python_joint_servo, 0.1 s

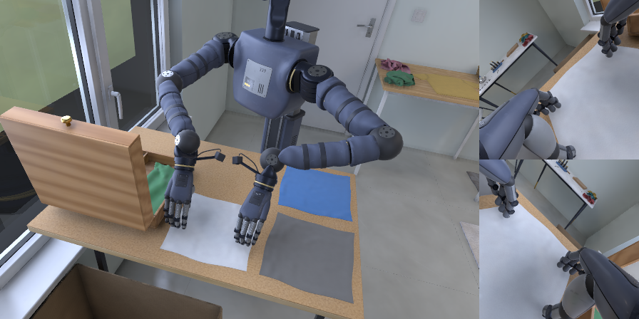R joints 78 -5 -95 61 58 -48 38, 599 180 847, 2 2 -100, 77 64 2, 72, tips 15 3 124, 21 90 126, 4 90 125, -13 90 122, -28 92 108. L joints 72 72 -93 119 36 -65 83, 502 343 846, 2 1 -100, -94 -34 -2, 72, tips 15 -3 124, 21 -90 125, 4 -90 125, -13 -91 122, -27 -92 108. Torso joints 660. Base. Camera 1035 744 1569, -62 -53 -58, -70 71 9
right.servo_j([1.358, -0.088, -1.653, 1.068, 1.019, -0.842, 0.657])
right.gripper.move(0.072)
right.move_thumb(0.015, 0.003, 0.124)
right.move_index(0.021, 0.090, 0.126)
right.move_middle(0.004, 0.090, 0.125)
right.move_ring(-0.013, 0.090, 0.122)
right.move_little(-0.028, 0.092, 0.108)
left.servo_j([1.262, 1.260, -1.631, 2.077, 0.620, -1.137, 1.443])
left.gripper.move(0.072)
left.move_thumb(0.015, -0.003, 0.124)
left.move_index(0.021, -0.090, 0.125)
left.move_middle(0.004, -0.090, 0.125)
left.move_ring(-0.013, -0.091, 0.122)
left.move_little(-0.027, -0.092, 0.108)
torso.move(0.660)
base.move(0.000, 0.000, 0.000)

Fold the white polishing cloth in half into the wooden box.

right.servo_j([1.351, -0.089, -1.655, 1.064, 1.014, -0.837, 0.657])
right.move_middle(0.004, 0.090, 0.126)
right.move_ring(-0.013, 0.091, 0.122)
right.move_little(-0.028, 0.091, 0.108)
left.servo_j([1.257, 1.258, -1.632, 2.073, 0.615, -1.133, 1.446])
left.move_little(-0.027, -0.092, 0.109)
